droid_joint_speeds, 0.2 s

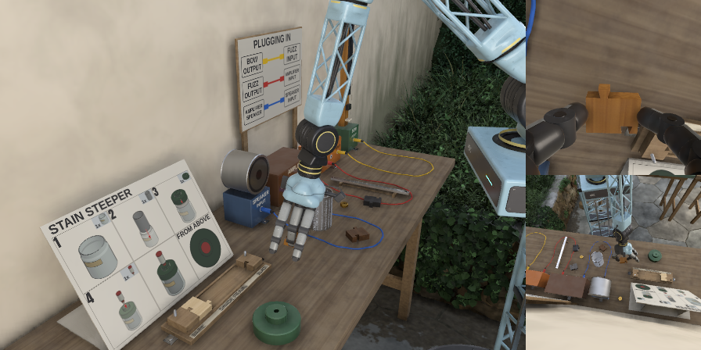R joints -3 41 5 127 -32 2 -44, 603 81 78, 17 6 -98, 11 99 8, 50, tips 0 -38 176, 30 105 171, 0 35 177, -30 105 172. Torso joints 650. Camera 452 1069 690, 21 -89 -40, -97 -22 -3

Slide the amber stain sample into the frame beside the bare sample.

[-0.67, -0.16, -0.52, 0.05, -0.17, -0.43, -0.16, 0.77, 0.000, 0.000, 0.000, 0.000, -0.023, 0.012, 0.000, 0.000, 0.000, 0.000, -0.014, 0.008, 0.000]
